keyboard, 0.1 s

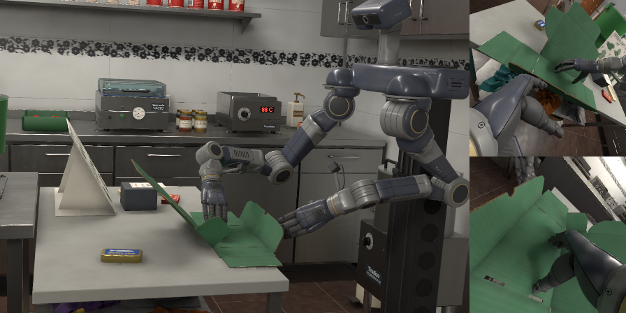R -25 529 1938, -2 100 -3, 23 -2 -97, 96, tips 15 -10 123, 21 105 124, 0 109 125, -13 107 122, -28 104 102. L 190 468 1882, -44 38 81, 77 -30 56, 96, tips 15 12 123, 19 -103 125, 4 -107 125, -13 -107 122, -28 -104 102. Base. Camera 544, 1 16 99, 100 -5 0

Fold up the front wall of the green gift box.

R> middle 1 -1 -1 L> a9 f2 s3 k7 e3 l2 index 1 1 0
